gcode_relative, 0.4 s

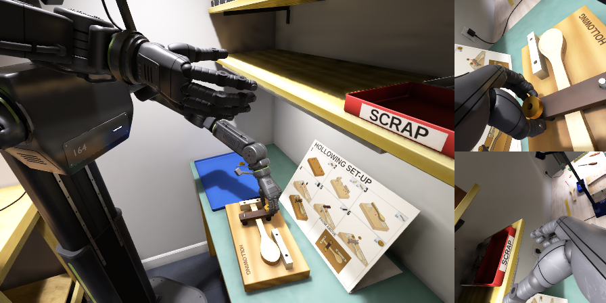R 514 -80 646, 74 65 -16, 59 -75 -30, 81, tips 13 -10 103, 18 89 104, 3 90 105, -11 90 102, -24 88 86. L 489 254 100, -2 2 -100, -75 66 3, 32, tips 12 -18 104, 20 -62 105, 5 -63 106, -8 -34 48, -19 -34 44. Base. Camera 620 -371 703, -34 80 -49, 93 35 -8

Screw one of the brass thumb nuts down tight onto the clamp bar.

T1 G91 G1 X0.2 Y0.4 Z0.0
T2 G91 G1 X1.7 Y0.3 Z1.3 A-0.2 B-0.3 C48.2 S30.9
